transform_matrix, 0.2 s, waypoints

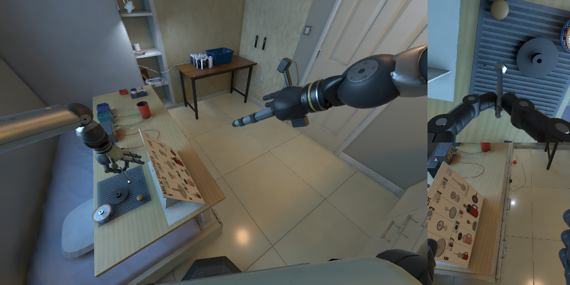R 480 -169 498, 64 44 -63, 57 -82 0, 126, tips 0 -75 145, 23 74 147, 0 74 147, -23 74 147. L 560 383 170, 1 0 -100, -52 85 0, 2, tips 0 11 144, 23 -91 138, 0 -9 146, -23 -91 139. Base. Camera 136 -9 737, 70 -7 -71, -10 -99 0
right matrix: 0.515 0.568 0.642 0.480 0.358 -0.823 0.442 -0.169 0.779 0.002 -0.627 0.498; gripper: 0.126; thumb: 0.000 -0.075 0.145; index: 0.023 0.074 0.147; middle: 0.000 0.074 0.147; ring: -0.023 0.074 0.147
left matrix: -0.853 -0.521 0.010 0.560 -0.521 0.853 0.005 0.383 -0.011 -0.001 -1.000 0.170; gripper: 0.002; thumb: 0.000 0.011 0.144; index: 0.023 -0.091 0.138; middle: 0.000 -0.009 0.146; ring: -0.023 -0.091 0.139
base: 0.000 0.000 0.000

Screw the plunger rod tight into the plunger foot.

right matrix: 0.514 0.568 0.643 0.478 0.358 -0.823 0.441 -0.168 0.780 0.003 -0.626 0.498
left matrix: -0.315 -0.949 0.006 0.499 -0.949 0.315 0.002 0.426 -0.004 -0.005 -1.000 0.182; gripper: 0.000; thumb: 0.000 -0.002 0.138; index: 0.023 -0.080 0.145; middle: 0.000 0.012 0.135; ring: -0.023 -0.088 0.141
base: 0.000 0.001 -0.001
